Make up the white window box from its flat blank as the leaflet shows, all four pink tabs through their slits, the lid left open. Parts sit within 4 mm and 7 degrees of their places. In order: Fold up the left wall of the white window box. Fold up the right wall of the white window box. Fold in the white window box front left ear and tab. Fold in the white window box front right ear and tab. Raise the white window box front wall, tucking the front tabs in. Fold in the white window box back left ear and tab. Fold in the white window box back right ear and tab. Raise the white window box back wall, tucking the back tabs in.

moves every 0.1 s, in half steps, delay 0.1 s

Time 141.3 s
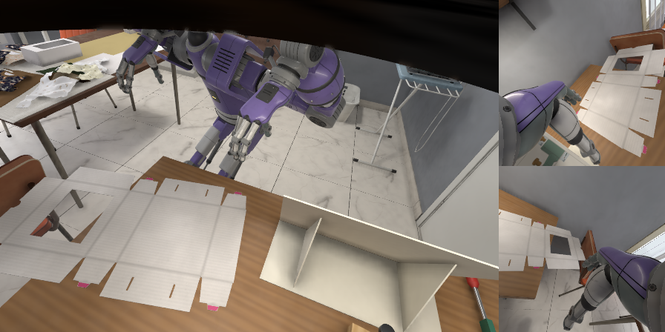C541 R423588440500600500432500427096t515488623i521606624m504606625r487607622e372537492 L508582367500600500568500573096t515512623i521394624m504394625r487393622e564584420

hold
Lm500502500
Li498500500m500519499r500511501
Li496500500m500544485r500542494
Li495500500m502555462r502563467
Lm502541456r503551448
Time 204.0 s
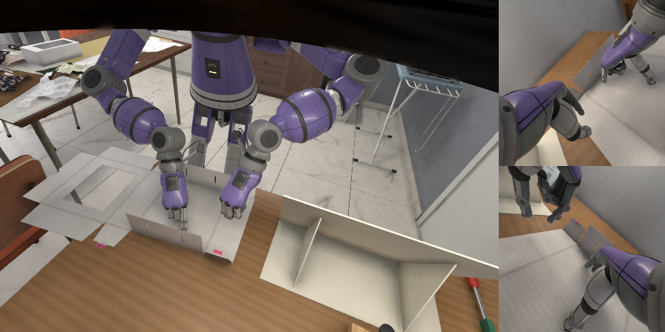C541 R466648362509600502515501401074t514487622i515608623m506543575r490540566e397587429 L502631358508599507557489582014t515474625i515433625m506456574r490460566e575553405

L527520607498504517500
L526520604498504517500
L527518603496502516500
L525522595496500516500
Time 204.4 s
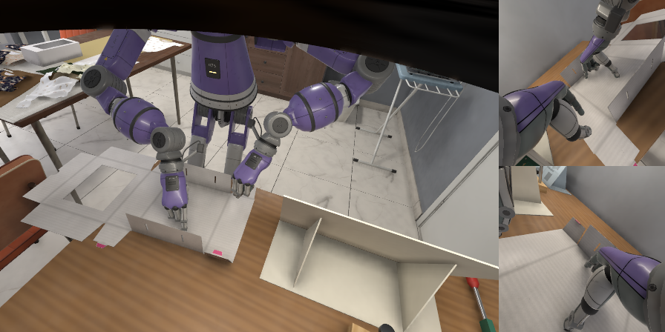C541 R466648362509600502515501401074t514487622i515608623m506543575r490540566e397587429 L507635380497600504559499581014t515474625i515433625m506456574r490460566e586553420

Ri501504498 L523530585494500515500
L516542563492502516500
L512556538488500514500
L506554514490500510500e494528503
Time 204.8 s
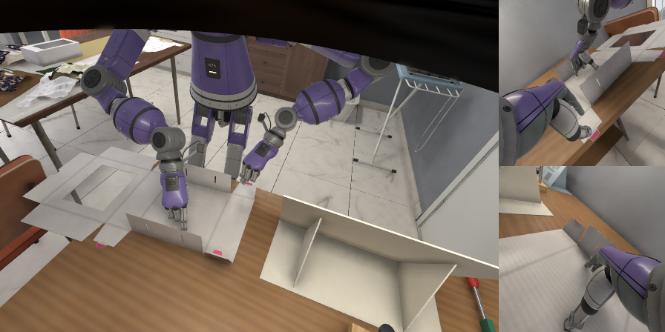C541 R466648362509600502515501401074t514487622i515608623m506543575r490540566e397587429 L511640397486599499559509580014t515474625i515433625m506456574r490460566e592552431

L503532504494500506500
hold
hold
hold
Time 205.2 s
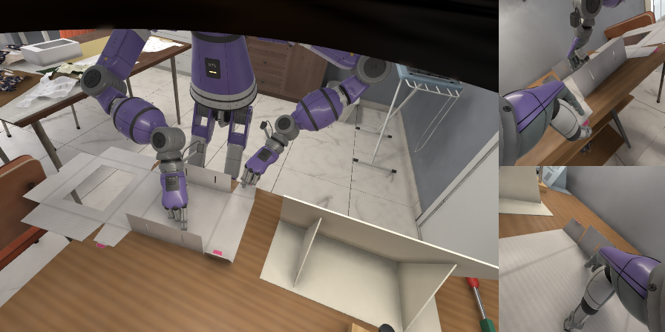C541 R466648362509600502515501401074t514487622i515608623m506543575r490540566e397587429 L511647400481598494558516580014t515474625i515433625m506456574r490460566e591556432

hold
hold
L500500496
Ri501503498
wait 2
L497502489505500496500
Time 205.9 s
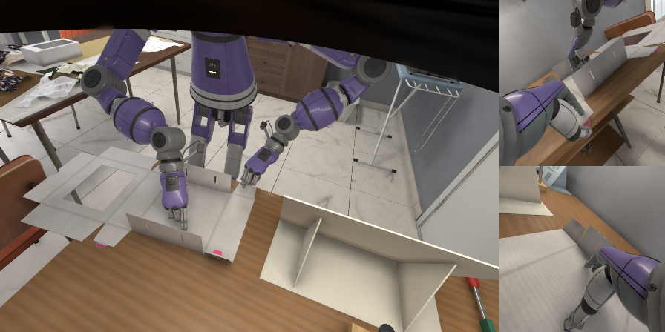C541 R466648362509600502515501401074t514487622i515607623m506543575r490540566e397587429 L511647399481598494558516580014t515474625i515433625m506456574r490460566e591556432

L491502482508500493500
L490500481510500494500
L493500483508502493500
L496502486507502495500t500496499
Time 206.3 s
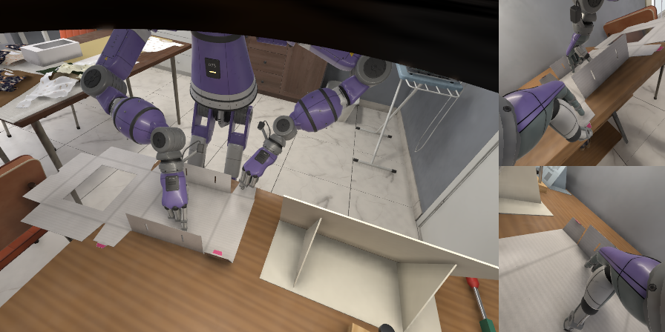C541 R466648362509600502515501401074t514487622i515607623m506543575r490540566e397587429 L510647397484599499559510580017t515477625i515434625m506456574r490460566e590556430

L497502489507502495500
L499504493507500495500t499494498i499498500
L498504495507500495500t499494499
L498504492508500493500
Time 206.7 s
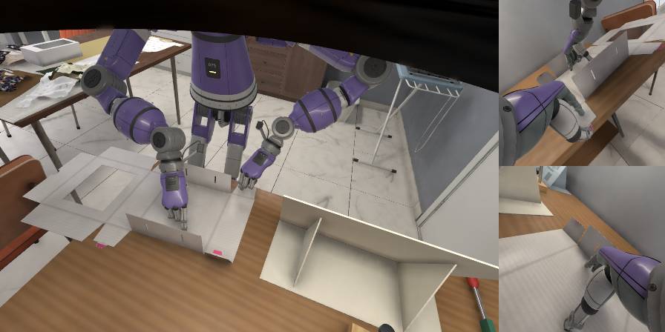C541 R466648362509600502515501401074t514487622i515608623m506543575r490540566e397587429 L509647396488599505560503580016t516477625i515434625m506456574r490460566e589556427

L498502492511502492500t499495499i500499500
L498502492511502492500t500492498i501503499m500500499r500500499
L498500492509502491500t500488497i501507498m500500497r500500497
L498500492508502493500t500486497i501509498
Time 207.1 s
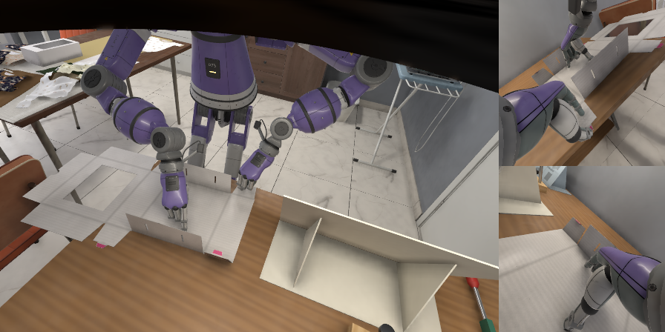C541 R466648362509600502515501401074t514487622i515608623m506543575r490540566e397587429 L509646396493599512560495580017t516477625i516435624m506456574r490460565e588555424

L497498489507502495500t500483496i501510498m500500497r500500497
L495496484505502496500i501506499m500500497r500500497
L495498484504502497500t499497500i499490503m500500502r500500503
L496500482500500500500i498487503m500501504
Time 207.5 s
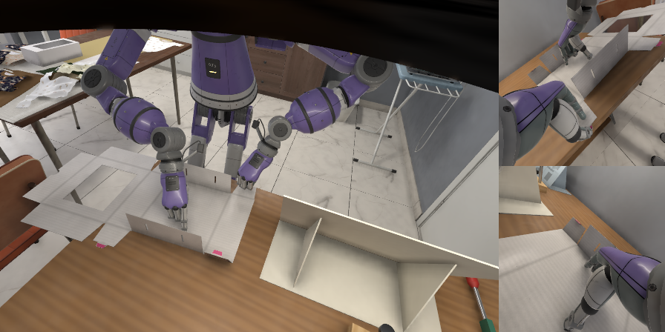C541 R466648362509600502515501401074t514487622i515608623m506543575r490540566e397587429 L509646395497599517561489578010t516476625i517446622m506456570r490459562e587555422

L496504482496500503500
L499504486493500505500t498493499m500500502
L499504488491500504500t497490498
L501496489494498503500t496487498
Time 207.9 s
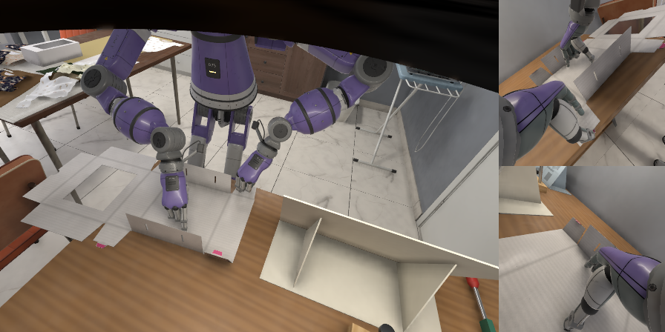C541 R466648362509600502515501401074t514487622i515608623m506543575r490540566e397587429 L508645393496599515561490579022t518482626i515433625m506457574r490460566e586555421

Ri500503498 L500488491494498503500t495484497
L500488491t495483497
L501494498
L502498501t501501500
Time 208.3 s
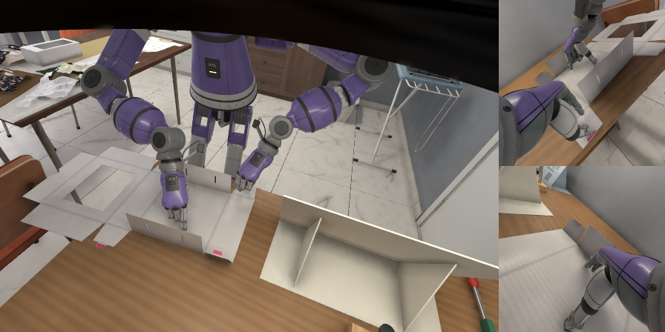C541 R466648362509600502515501401074t514487622i515608623m506543575r490540566e397587429 L508644392494599511560495580010t513469623i515433625m506457574r490460566e588554423

Lt502506501
Ri501503498 Lt502507501
Lt501505501
hold
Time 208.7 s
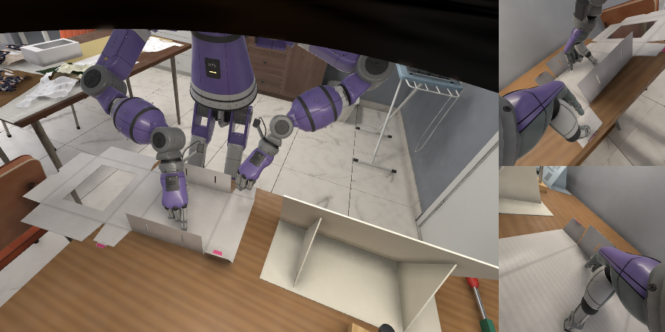C541 R466648362509600502515501401074t514487622i515608623m506543575r490540566e397587429 L508643393493599511560495580012t514471624i515433625m506457574r490460566e588554423

hold
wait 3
Ri501504498 L504504518505502496500
L509508534507502495500
Ri502504498 L509516534503500499500
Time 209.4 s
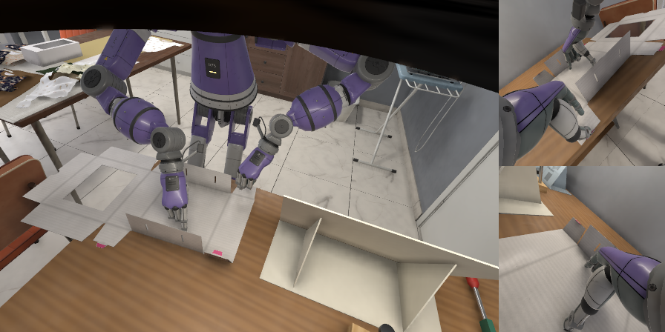C541 R466648362509600502515501401074t514487622i515608623m506543575r490540566e397587429 L509643395495599513561493579014t515474624i515433625m506457574r490460566e588554423

L508522520495500504500
L505520507489498508500
Ri501503498 L503512499488498510500
L502508492492498507500
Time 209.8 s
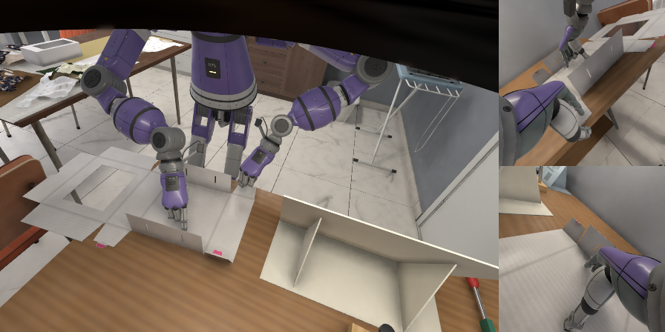C541 R466648362509600502515501401074t514487622i515608623m506543575r490540566e397587429 L510646399492599509560498580014t515474624i515433625m506457574r490460566e589555426

L499506484499500502500
L497504480505500496500i499498501
L496502482509502491500
L495500484512502490500i499495502
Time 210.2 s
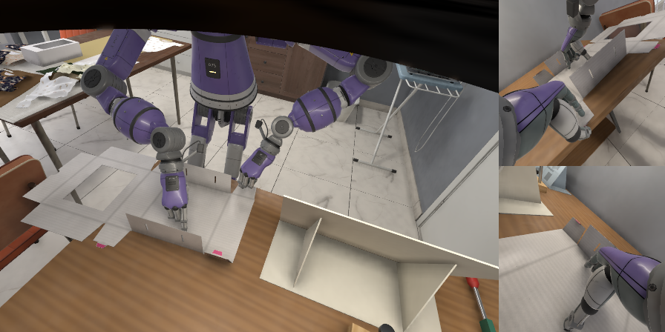C541 R466648362509600502515501401074t514487622i515608623m506543575r490540566e397587429 L509647397491599508560499580012t515474624i516437624m506457574r490460566e589555426

L496500482511502492500i499493502
L495500479i499492502
L497502480500500500500
L499502481494498503500t500499500i498493501
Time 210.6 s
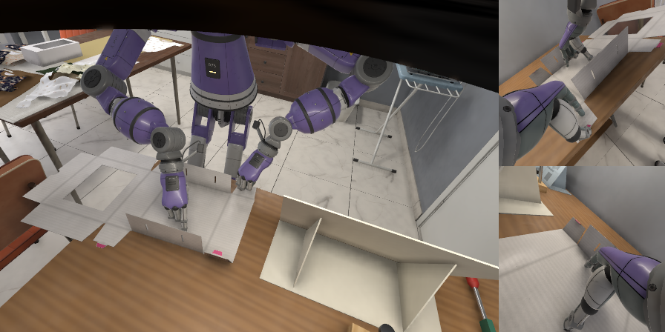C541 R466648362509600502515501401074t514487622i515608623m506543575r490540566e397587429 L509646395495599514561492579014t515475624i516435626m506457574r490460566e587555423

L499502481490498506500
L499504488488498510500i499495500
L503506495484496512500t500498500
L506506501481496515500i500502499
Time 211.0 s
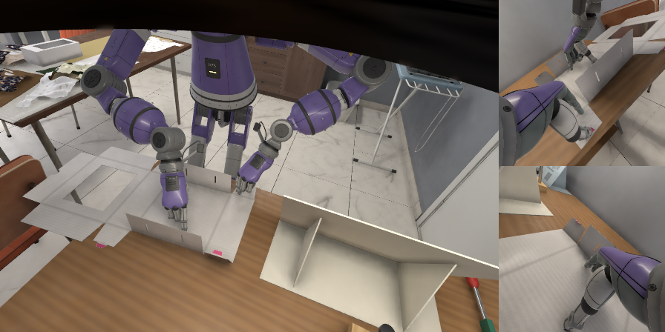C541 R466648362509600502515501401074t514487622i515608623m506543575r490540566e397587429 L508646392491599508561499580017t515475624i514429626m506457574r490460566e588556424

L507508504478496516500t500497500i500504499
L507512504476496519500
Ri501503498 L507514504476496519500t500498500i501502500
L504516500484498512500
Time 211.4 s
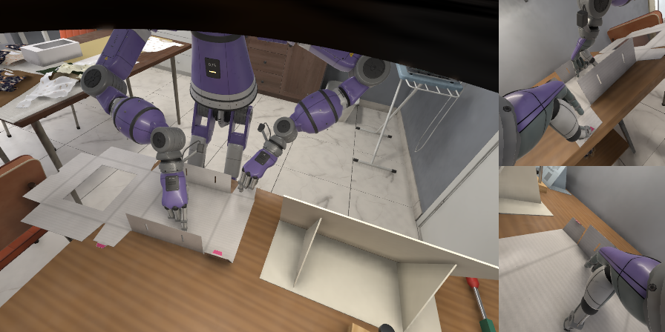C541 R466648362509600502515501401074t514487622i515608623m506543575r490540566e397587429 L509645393478597491557520580013t515472624i515432625m506457574r490460566e590557431

hold
Lt500503501
hold
Lt500504502
Lt500505502
L495510488505500496500
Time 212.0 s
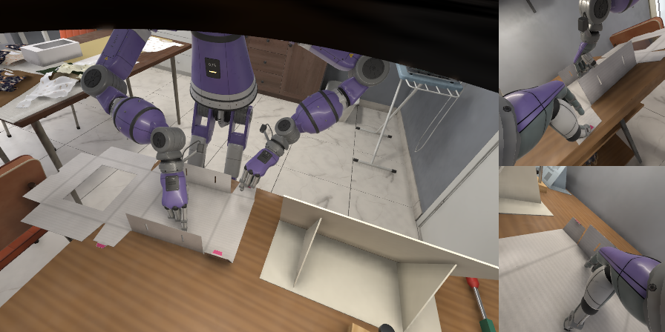C541 R466648362509600502515501401074t514487622i515608623m506543575r490540566e397587429 L510645394476596487556525579011t515470623i515432625m506457574r490460566e591558433

L493506487512502490500t500506502
L493502487517502489500
L494496490517502489500t499505501
L496488495514502491500
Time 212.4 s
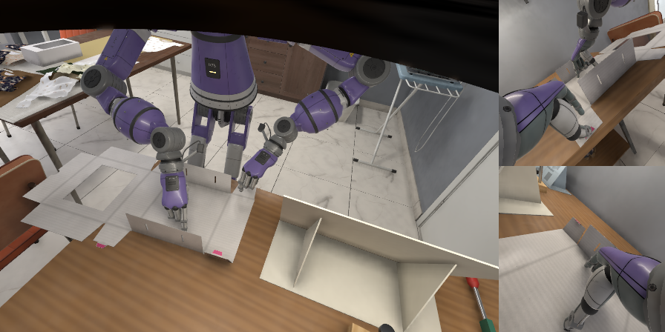C541 R466648362509600502515501401074t514487622i515608623m506543575r490540566e397587429 L509645393480598493557518580013t516473625i515432625m506457574r490460566e590557431

L496482498508502493500t499502500
L500488500505502496500t500498499
Lt500497499
L502500496
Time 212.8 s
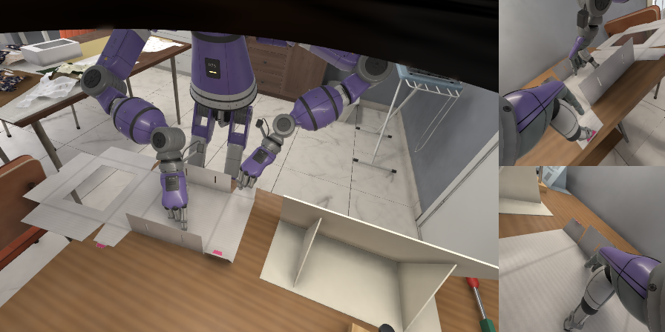C541 R466648362509600502515501401074t514487622i515608623m506543575r490540566e397587429 L509642393486599501559508580017t515476625i515432625m506457574r490460566e590555428

hold
hold
Ri500503498
L502504505
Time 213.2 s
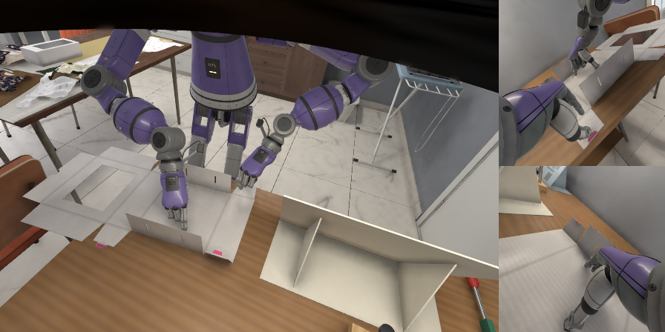C541 R466648362509600502515501401074t514487622i515608623m506543575r490540566e397587429 L509642393486599501560507580015t515474625i515432625m506457574r490460566e590555428

L506506519
L508512523499500502500
L506520514498500504500e501504503
Ri501503498 L501524503495500504500
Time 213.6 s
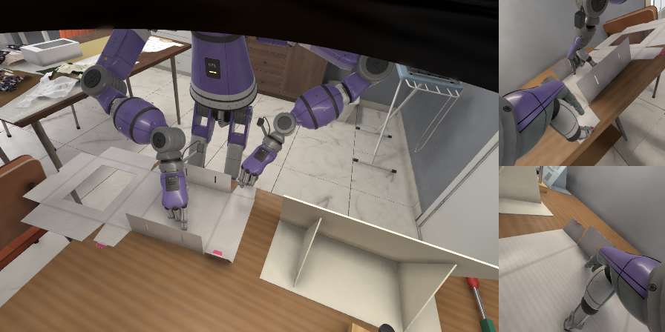C541 R466648362509600502515501401074t514487622i515608623m506543575r490540566e397587429 L510643396486599501559508580015t515474625i515432625m506457574r490460566e591554430

L499520493495500504500
L499512488495498504500
L497506485495498504500
L497502485
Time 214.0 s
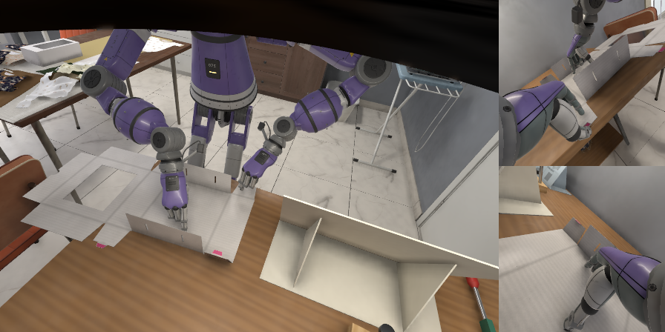C541 R466648362509600502515501401074t514487622i515608623m506543575r490540566e397587429 L510647396483598498559512580015t515474625i515432625m506457574r490460566e590556430

L498502483497500501500
L497500485t499496499
L497498489t498494499
L498492492t498492499
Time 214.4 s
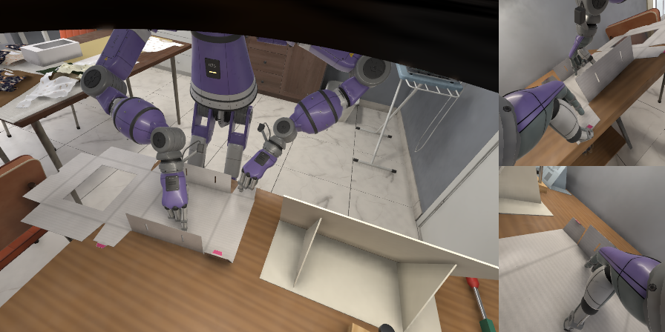C541 R466648362509600502515501401074t514487622i515608623m506543575r490540566e397587429 L509646394482598496558514580020t517479625i515432625m506457574r490460566e590557430

L500484491t497490498
L499474488497500501500t497489498
Ri501503498 L498468487496500503500t499493499
L495462479494500506500t501500500
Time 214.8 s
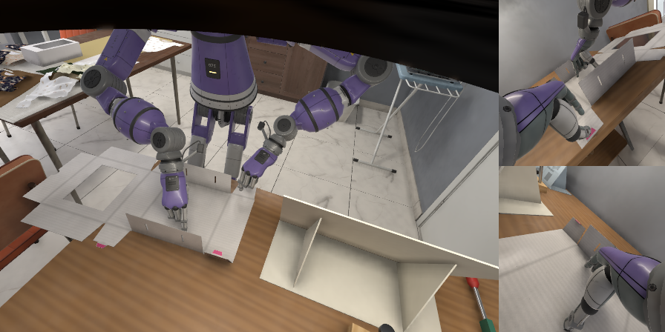C541 R466648362509600502515501401074t514487622i515608623m506543575r490540566e397587429 L509643393482598495558515580012t514471624i515432625m506457574r490460566e591555430

L494458469492498507500t501503501
L499468484489498508500t501504501
L511488526489498508500
L518518555487498511500t500502500
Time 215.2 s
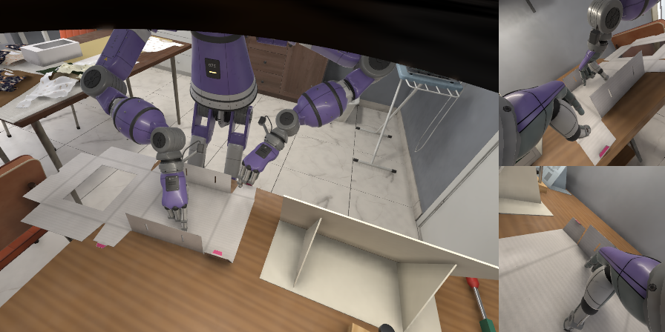C541 R466648362509600502515501401074t514487622i515608623m506543575r490540566e397587429 L508635388478597489557522579013t515472624i515432625m506457574r490460566e592552431

L518544551484496514500
Ri501503498 L508550523484498514500
L496526486493500505500
L489496458504498497500
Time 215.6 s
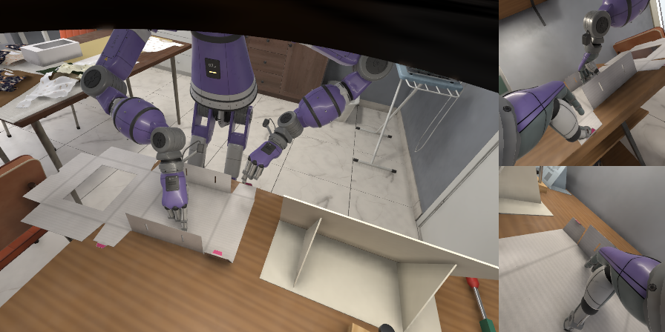C541 R466648362509600502515501401074t514487622i515608623m506543575r490540566e397587429 L511641397470593479553535577014t515474624i515432625m506457574r490460566e593555436

L484478441512490490500
L484476437516486491500e488496467
L483480434516484491500
L484490433513482493500
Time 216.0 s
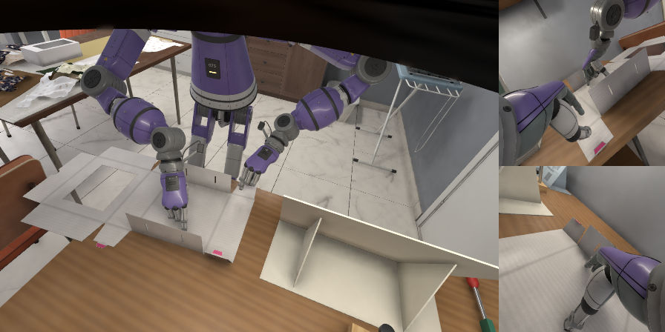C541 R466648362509600502515501401074t514487622i515608623m506543575r490540566e397587429 L508639387475595482550528582015t515474624i515432625m506457574r490460566e591556432

L486504441510482494500
L490512450506482497500
L495514463504480497500
L499508484501480498500
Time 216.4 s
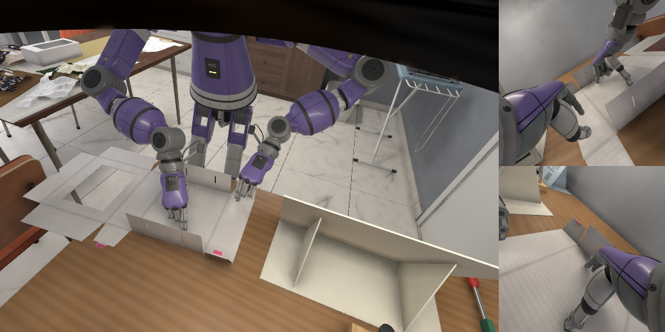C541 R466648362509600502515501401074t514487622i515608623m506543575r490540566e397587429 L506638376480597487540520589015t515474624i515432625m506457574r490460566e587559425

L509492514500480500500
L523488537503484504500
L549504553510490510500
L556518552513498514500
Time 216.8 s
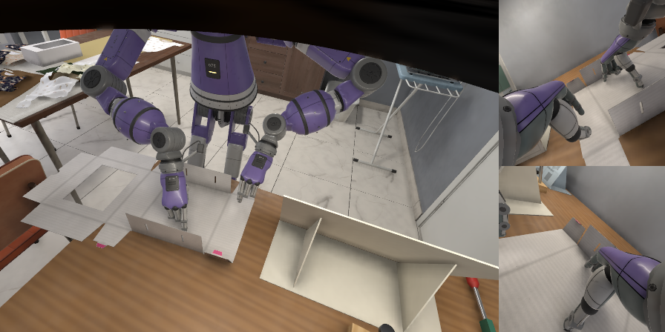C541 R466648362509600502515501401074t514487622i515608623m506543575r490540566e397587429 L506638376482597485529520594015t515474624i515432625m506457574r490460566e587560426

L543518543
L523510530
Ri502503498 L507504513
hold
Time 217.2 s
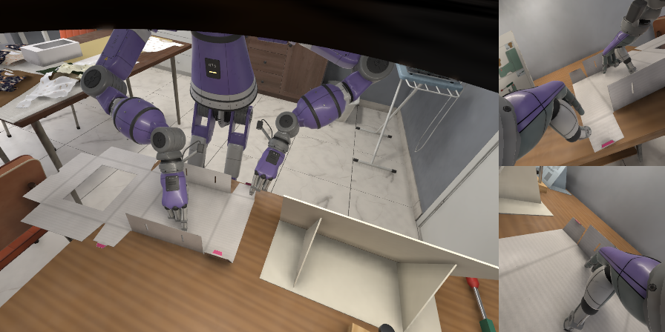C541 R466648362509600502515501401074t514487622i515608623m506543575r490540566e397587429 L516640387476597490526516595015t515474624i515432625m506457574r490460566e592554432

L499502497502500501500
Ri501503498
hold
Ri501503498 L501502498500502500500
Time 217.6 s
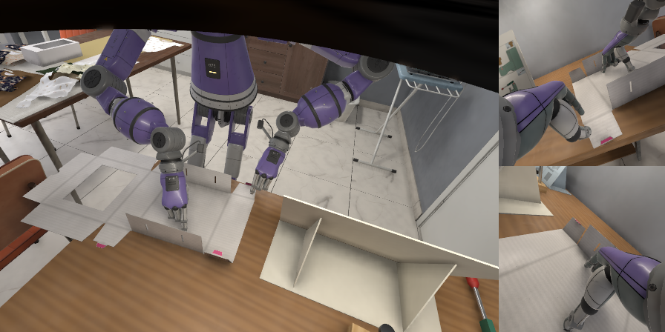C541 R466648362509600502515501401074t515487622i516608623m506543575r490540566e397587429 L516640388476597491526515595015t515474624i515432625m506457574r490460566e592554433

Ri501503498 L494502508502514496500
L485502519505526491500
L478502525504534488500
L477504526504536488500
